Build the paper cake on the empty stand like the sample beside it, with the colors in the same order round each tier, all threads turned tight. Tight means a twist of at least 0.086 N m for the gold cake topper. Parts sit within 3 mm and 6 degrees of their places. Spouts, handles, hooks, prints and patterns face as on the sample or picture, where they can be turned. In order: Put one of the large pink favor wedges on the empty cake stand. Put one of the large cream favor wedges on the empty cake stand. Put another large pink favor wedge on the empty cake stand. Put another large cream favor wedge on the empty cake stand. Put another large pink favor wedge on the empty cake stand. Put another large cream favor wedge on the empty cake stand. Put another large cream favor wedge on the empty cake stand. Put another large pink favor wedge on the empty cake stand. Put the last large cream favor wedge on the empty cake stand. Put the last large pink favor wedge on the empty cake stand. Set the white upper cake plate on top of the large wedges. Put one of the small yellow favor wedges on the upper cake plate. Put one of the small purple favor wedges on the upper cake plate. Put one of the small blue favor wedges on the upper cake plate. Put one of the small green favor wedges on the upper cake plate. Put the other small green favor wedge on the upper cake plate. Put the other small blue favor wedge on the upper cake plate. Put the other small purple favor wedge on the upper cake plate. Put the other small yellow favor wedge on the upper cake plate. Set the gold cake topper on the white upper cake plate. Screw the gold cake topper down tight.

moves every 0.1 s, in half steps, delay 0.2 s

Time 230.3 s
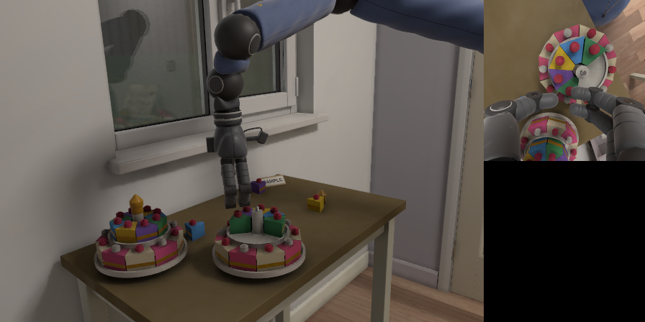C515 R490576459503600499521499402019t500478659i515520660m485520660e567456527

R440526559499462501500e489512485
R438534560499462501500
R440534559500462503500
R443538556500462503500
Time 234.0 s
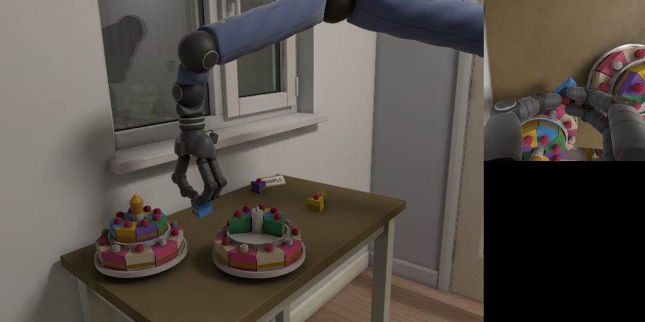C515 R470580475501600498578498437005t500485658i515512660m485512660e563462524

R558456424t500505498
R557460423499498499500
R555474427
R551486434e496492484
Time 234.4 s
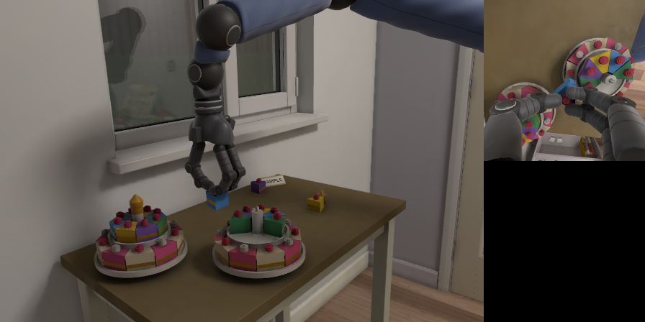C515 R482570460501600499578499438004t500485658i515512660m485511660e566454523

R539504448
R527518461499498499500
R516524479
R507518490
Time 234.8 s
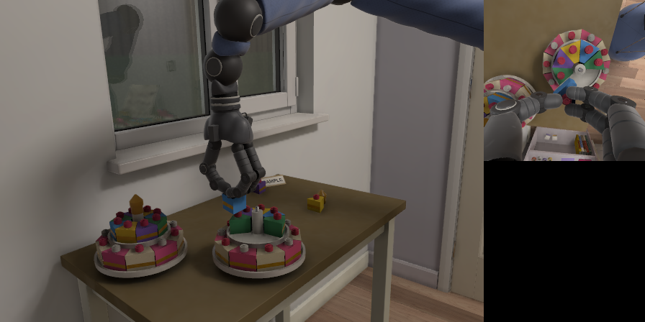C515 R491569447502600499578498438004t500485658i515512660m485511660e566451521

R502508496500500500500
R502502496
hold
hold
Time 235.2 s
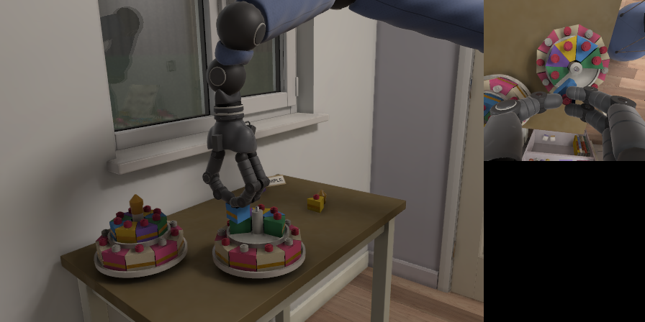C515 R492573445502600498579497439004t500485658i515512660m485511660e565454520

R501498499
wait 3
R501504499
R503514500501502501500
R506530503
R508538506501502501500
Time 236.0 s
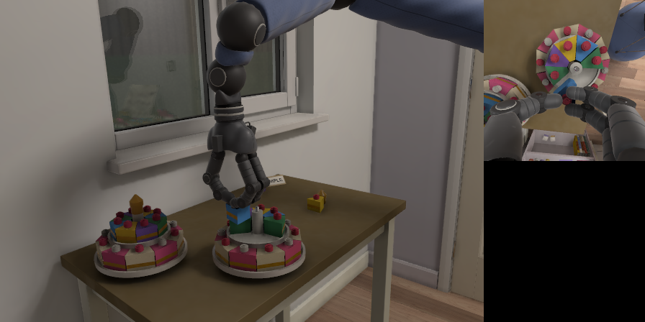C515 R492573445502600498579497439004t500485658i515512660m485511660e565454520

R507534507
R506524503t500503498i500497498m500498499
R503516500t500501500i500499500m500499500
R503510497t500499500i500501500m500501500
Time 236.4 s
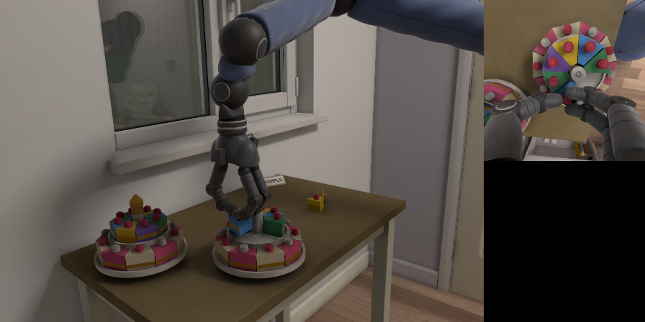C515 R493581447501600499578498438004t500485658i515512660m485512660e563459522

Rt500498500i500502500m500502500
Rt500497500i500503500m500504500
Rt500496500i500504500m500505500
Ri500504500
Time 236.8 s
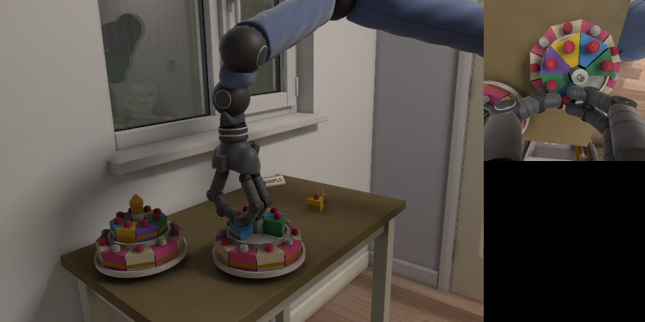C515 R493583447501600499578498438007t500484659i515513660m485513660e563460522

Rm500503500
hold
hold
R501494499
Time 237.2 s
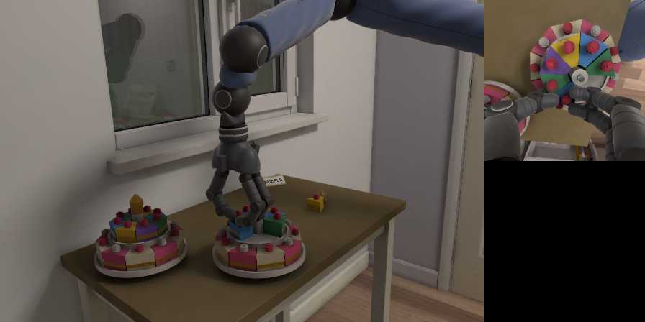C515 R493583447501600499578498438015t500480659i515518660m485518660e563460522

R501490499
R501482499t500498500i500502500m500502500
R503468503e506482497
R504460516500502500500t500499500
R507464540500508500500
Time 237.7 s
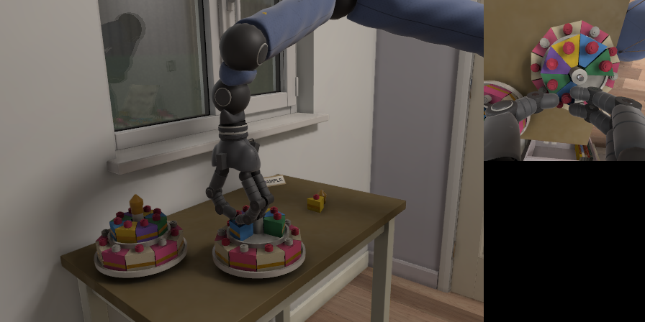C515 R493581447501600499578498438017t500479659i515519660m485519660e564458523

R510476564500518500500
R511486583500528500500
R512496587500536500500e530508562
R512502587501538499500
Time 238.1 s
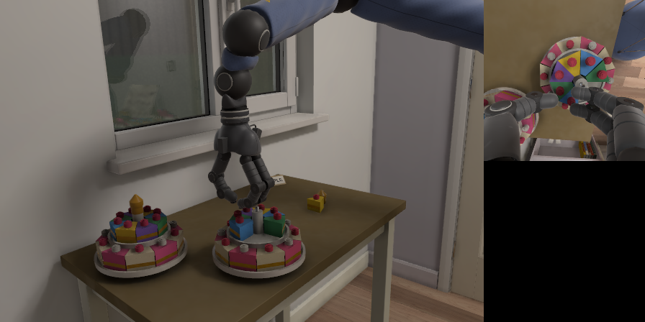C515 R495575457501600499572499431019t500479659i515520660m485520660e570456533

R512504587501538499500
R515508587500538500500
R514508588500540500500
R514508588500540500500e536518557
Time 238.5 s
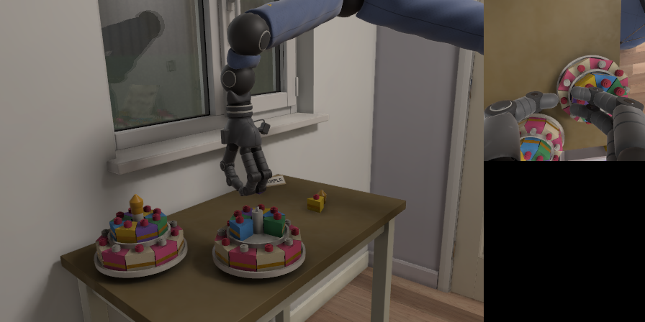C515 R497576477501600498550498413019t500479659i515520660m485520660e578459547

R512510587500538500500e536518554
R514510585501538501500e538518552
R512510587501540501500
R512510587500540500500
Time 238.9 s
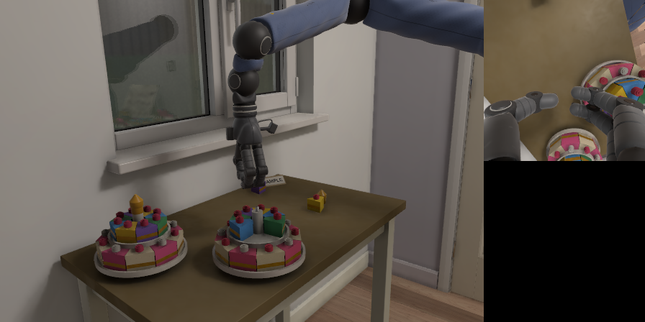C515 R500579496500600497523498403019t500479659i515520660m485520660e587462560

R512510587500538500500
R514510588500538500500e538522544
R515510587501538501500e538518541
R514510585501538501500e535522538
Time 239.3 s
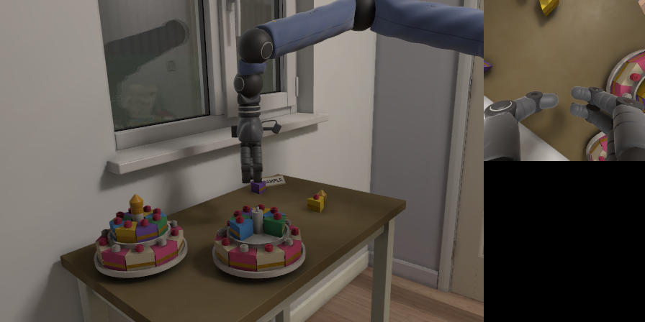C515 R503581513499600497498497400019t500479659i515520660m485520660e593466568

R512510587500538500500e537522537
R512512587500540500500
R512510587503540500500
R514512585503538500500
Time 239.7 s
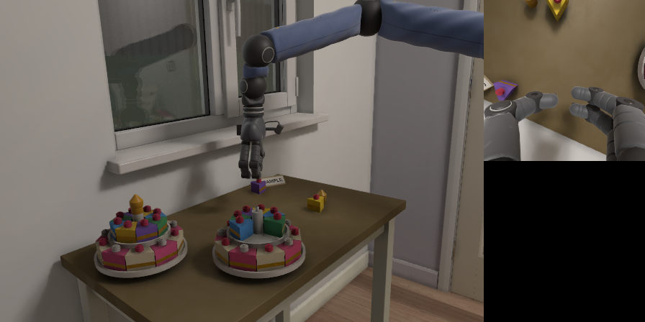C515 R506584534498600497466497406019t500479659i515520660m485520660e605470579

R512514587501538501500
R514518585501538501500e530524527
R512518581501538501500e526520522
R510520570501538501500e519522518
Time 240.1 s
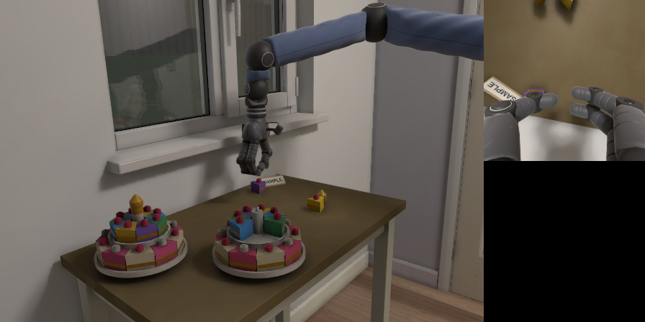C515 R509588553498600498440497420019t500479659i515520660m485520660e612475585

R509520557501534501500e516522515
R507516534501524501500
R504510516500514500500
R503504503
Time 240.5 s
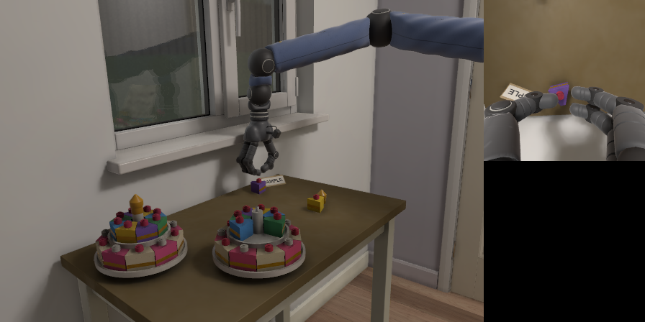C515 R510593567497600499423497436019t500479659i515520660m485520660e616478588

R501502499503502500500
hold
R500496497500500500500
hold
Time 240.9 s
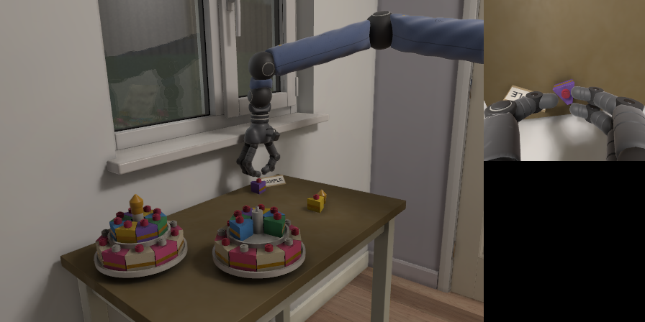C515 R511595569497600500419498441019t500479659i515520660m485520660e616479589

hold
R503498497
hold
R501498499
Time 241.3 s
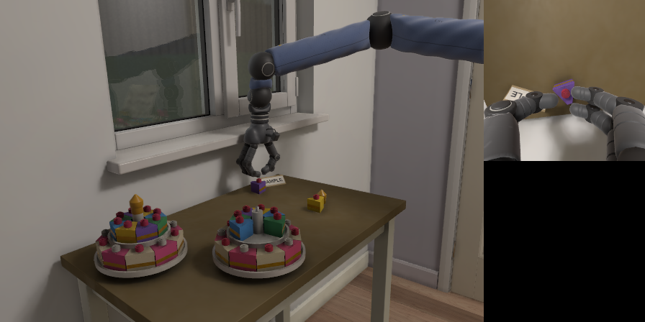C515 R511595569497600500419497441019t500479659i515520660m485520660e616479589

R501504499
R500514497
R500522497
R500522500t500506500i500495500m500495500
